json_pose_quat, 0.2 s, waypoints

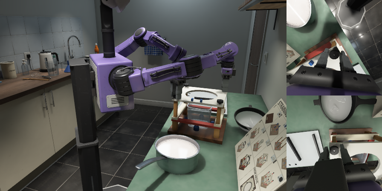R 652 -190 217, 0 0 -100, -57 -82 0, 38. L 345 -193 217, 0 0 -100, -8 100 0, 38. Base. Camera -156 -1123 578, 31 89 -32, 94 -33 -2
{"right": {"position": [0.652, -0.190, 0.217], "rotation": [0.000, 0.954, -0.301, 0.001], "gripper": 0.038}, "left": {"position": [0.345, -0.193, 0.217], "rotation": [0.000, -0.040, 0.999, 0.000], "gripper": 0.038}, "base": [0.000, 0.000, 0.000]}

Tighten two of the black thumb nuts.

{"right": {"position": [0.652, -0.190, 0.216], "rotation": [0.000, 0.953, -0.303, 0.001]}, "left": {"position": [0.346, -0.193, 0.217], "rotation": [0.000, -0.037, 0.999, 0.000]}}
